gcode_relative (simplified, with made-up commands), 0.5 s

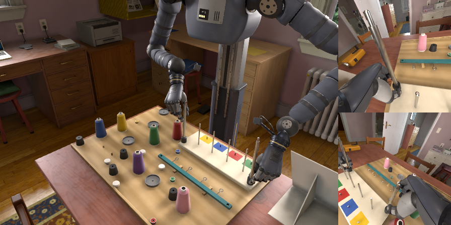R 313 28 169, -6 39 -92, 97 23 4, 22, tips 15 21 124, 15 73 125, 7 44 74, -10 40 66, -22 39 59. L 350 369 61, 17 -35 -92, -92 -40 -2, 10, tips 16 -30 124, 15 -65 125, 6 -45 62, -10 -43 56, -22 -42 51. Base. Camera 1048 582 746, -65 -56 -52, -65 76 -1

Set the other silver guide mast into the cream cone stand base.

T2 G91 G1 X-0.3 Y0.4 Z-0.6 A0.0 B0.0 C0.0 S21.4
T2 M100 (thumb) -0.2 14.8 1.3
T2 M100 (index) -0.2 -13.8 1.1
T2 M100 (middle) 0.0 1.0 5.0
T2 M100 (ring) 0.3 1.5 3.4
T2 M100 (little) 0.6 1.0 4.0
